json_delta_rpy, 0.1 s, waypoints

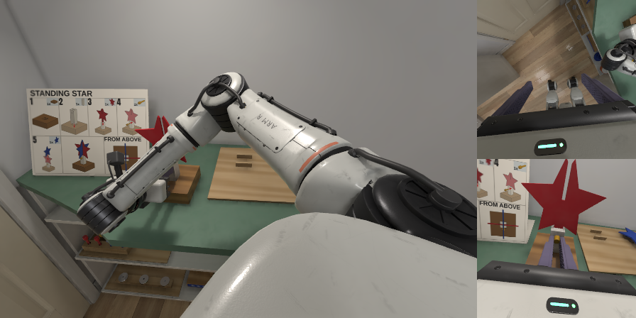R 551 -402 101, 38 -86 -35, -92 -40 0, 15. L 440 25 302, 0 0 -100, 0 -100 0, 128. Base. Head -60 35. Camera 114 -76 489, 41 -71 -57, -86 -50 0

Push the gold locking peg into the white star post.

{"right": {"position": {"x": -0.1, "y": 0.0, "z": -0.4}, "rotation": {"roll": 0.1, "pitch": -0.3, "yaw": 0.5}, "grip": 0.39}, "left": {"position": {"x": -0.1, "y": -0.2, "z": -0.2}}, "base": {"forward": 0.0, "left": 0.1, "turn_left": 0.0}, "head": {"pan": 0.2, "tilt": 0.1}}
